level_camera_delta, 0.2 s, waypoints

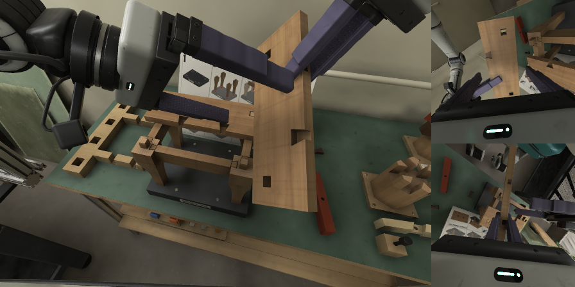R 114 178 257, -45 89 -2, -88 -45 -15, 18. L 44 184 222, 88 45 15, -47 78 40, 128. Base. Head 2 52. Camera 553, 0 79 62, 100 0 0

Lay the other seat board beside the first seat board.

R500499500500500500483 L513506502 B500500500
